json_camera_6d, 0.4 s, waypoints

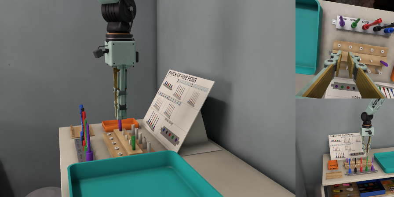R -93 45 989, 0 98 21, -30 -20 93, 19. Camera 1223, -1 -98 -21
{"arm": {"position": [-0.093, 0.045, 0.989], "rotation": [-0.952, 0.063, -0.298, -0.305, -0.202, 0.931], "gripper": 0.019}}

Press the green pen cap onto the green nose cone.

{"arm": {"position": [-0.050, 0.091, 0.983], "rotation": [-0.956, 0.074, -0.282, -0.292, -0.201, 0.935], "gripper": 0.019}}
